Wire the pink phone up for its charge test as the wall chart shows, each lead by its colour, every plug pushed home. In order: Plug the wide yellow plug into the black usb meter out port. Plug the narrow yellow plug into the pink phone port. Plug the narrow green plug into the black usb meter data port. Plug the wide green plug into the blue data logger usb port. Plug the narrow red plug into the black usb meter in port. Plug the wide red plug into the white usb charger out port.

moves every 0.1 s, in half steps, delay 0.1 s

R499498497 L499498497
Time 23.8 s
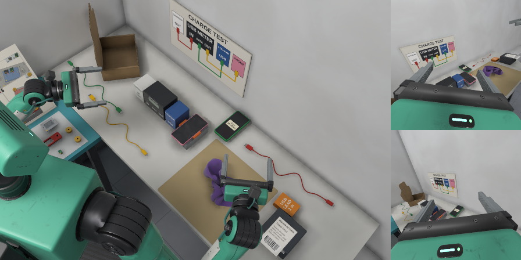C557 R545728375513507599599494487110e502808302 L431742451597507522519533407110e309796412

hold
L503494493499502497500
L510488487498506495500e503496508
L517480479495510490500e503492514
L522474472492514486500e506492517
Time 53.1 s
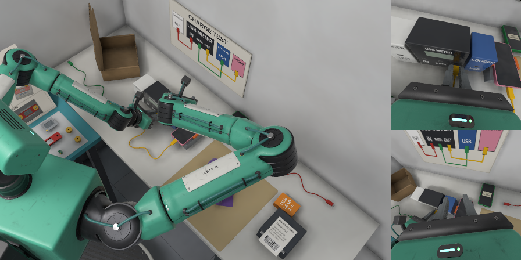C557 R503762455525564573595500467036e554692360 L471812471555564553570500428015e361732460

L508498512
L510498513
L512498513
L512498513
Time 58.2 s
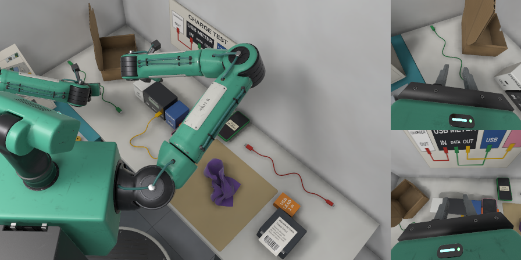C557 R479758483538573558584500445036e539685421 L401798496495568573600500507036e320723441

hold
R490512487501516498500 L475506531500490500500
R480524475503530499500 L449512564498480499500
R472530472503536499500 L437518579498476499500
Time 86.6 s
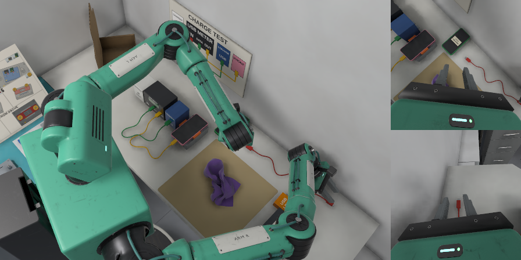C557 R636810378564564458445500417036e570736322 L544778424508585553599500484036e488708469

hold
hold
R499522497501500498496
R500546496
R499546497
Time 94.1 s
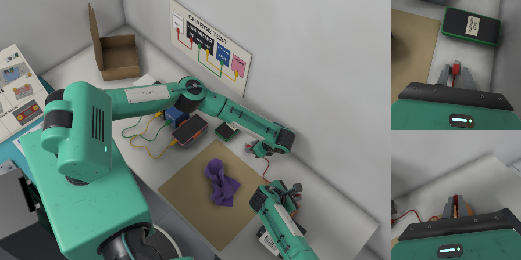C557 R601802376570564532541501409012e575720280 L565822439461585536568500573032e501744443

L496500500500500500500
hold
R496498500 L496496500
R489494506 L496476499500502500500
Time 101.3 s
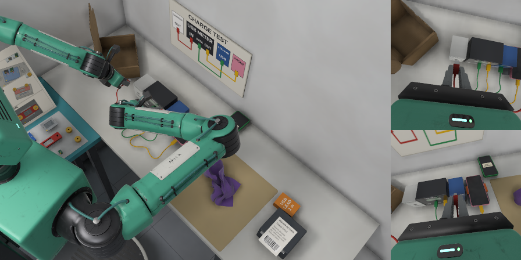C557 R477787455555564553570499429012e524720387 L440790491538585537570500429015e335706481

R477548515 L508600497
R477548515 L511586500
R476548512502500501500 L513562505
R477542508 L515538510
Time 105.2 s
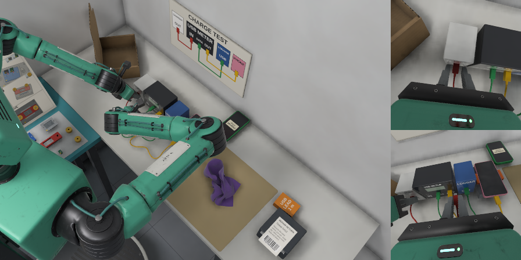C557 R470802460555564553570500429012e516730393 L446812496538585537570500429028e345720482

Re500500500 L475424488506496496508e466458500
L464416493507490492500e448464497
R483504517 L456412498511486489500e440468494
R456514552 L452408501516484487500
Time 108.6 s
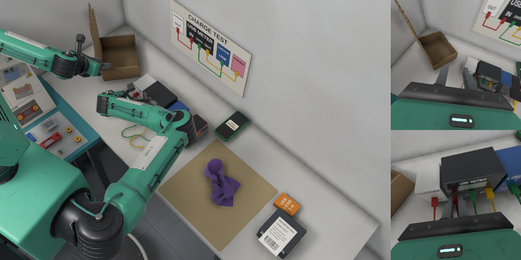C557 R459812486555566552569500427012e495739405 L422764496540564566586500448036e313703476

hold
hold
R504498501
R500498496
R498498495
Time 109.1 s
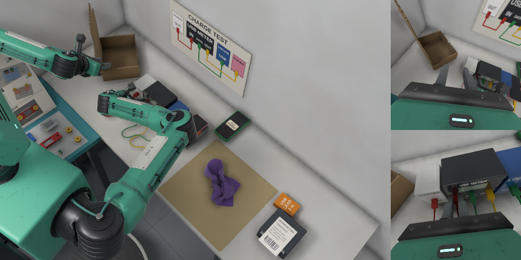C557 R459813486555565553569500427012e495739405 L422764497540564566586500448036e313703476

hold
hold
R498498495499500502516
hold
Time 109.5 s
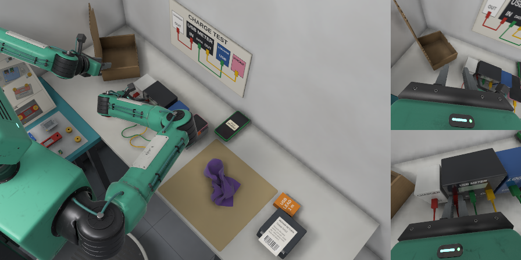C557 R459813486555564553569500428015e495739405 L422764497540564566586500448036e313703476

R501496496500500500500
hold
R497482492 L484498507
R487454484 L456498524
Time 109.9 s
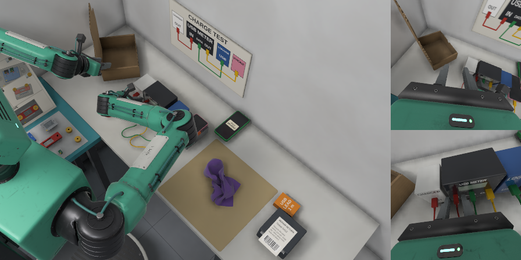C557 R459812486555565553569500428028e496738405 L422764497540564566586500448036e311703475

R474438473500500500522 L433496534e430502471
R462442459 L427494538
R454450452 L429496539
R449454448 L430498541
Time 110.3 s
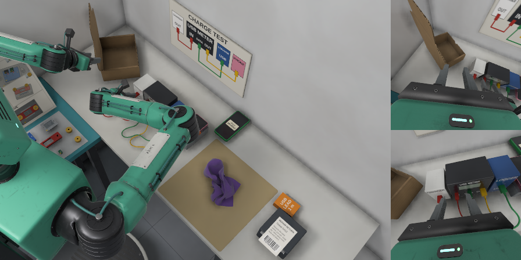C557 R452800479555565553569500428050e496733406 L408763505540564566586500448036e294705468

R448456445e482480512 L447498531
R501498498500500500500e500500500 L499498497500500500500
hold
hold
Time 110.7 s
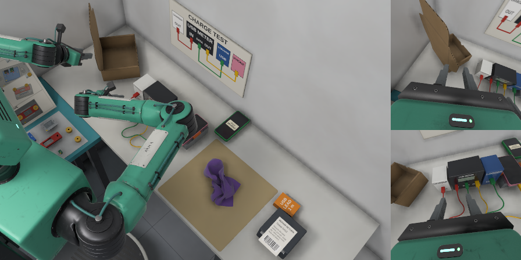C557 R448796475555565553569500428050e496732406 L402763508540564566585500448036e290706465

hold
hold
R499498497 L504496495
L519488484
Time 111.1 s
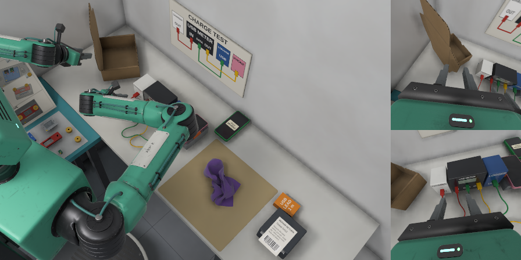C557 R448797475555565553569501428050e496732406 L402763508540564566586500448036e291706466

L536480473
L547476469
L545476468
L526484478
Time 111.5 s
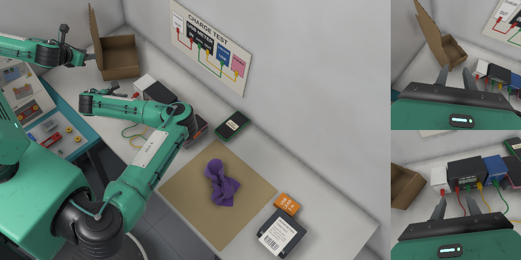C557 R447797475555565553569500428050e496732406 L410760503540564566586500448036e299703470

hold
L499496497
hold
hold
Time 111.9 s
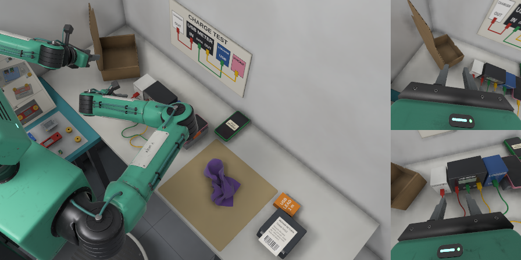C557 R447797475555565553569500428050e495732406 L412758502540564566586500448036e300702470

hold
L503498497
L506498496
hold
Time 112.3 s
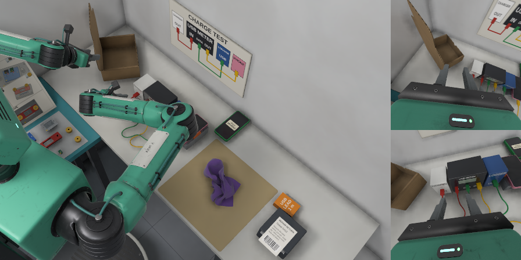C557 R448797475555565553569501428050e496732406 L412758502540564566586500448036e300702470

hold
L499496497
hold
R500492485
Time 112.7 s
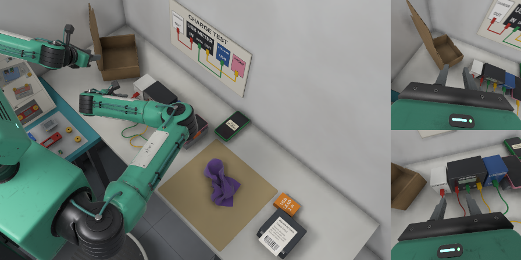C557 R447797475555565553569500428050e496732406 L413758502540564566586500448036e300702471

R498478461
R498468444 L501498496
R497464437
R496472449
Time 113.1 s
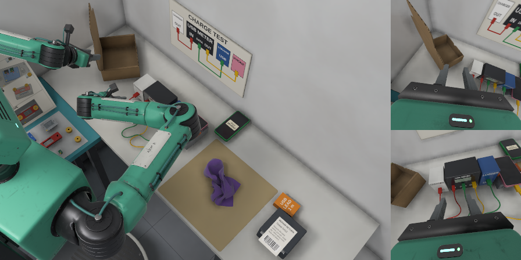C557 R447792467555565553570501428050e499730405 L413758502540564566586500448036e300702471

R499484474
hold
hold
hold
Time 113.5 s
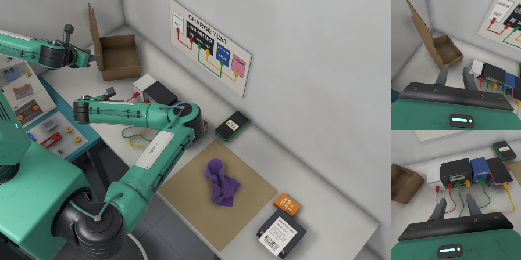C557 R446789462555565553569501428050e500729404 L413758502540564566586500448036e300702471

hold
hold
hold
hold
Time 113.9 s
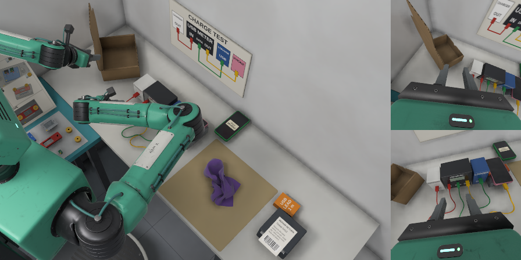C557 R446789462555565553569500428050e500729404 L413758502540564566586500448036e300702471

hold
hold
hold
hold
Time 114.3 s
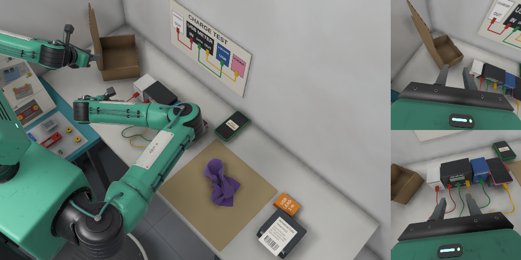C557 R446789462555565553569500428050e500729404 L413758502540564566586500448036e300702471

done
